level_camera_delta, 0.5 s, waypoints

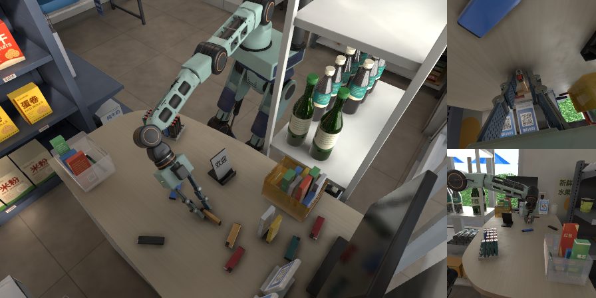R -65 838 446, 53 74 -41, 61 0 80, 26. Base. Camera 866, 0 77 63, 100 0 0

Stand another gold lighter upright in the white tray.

R500500500500500500474 B500500500
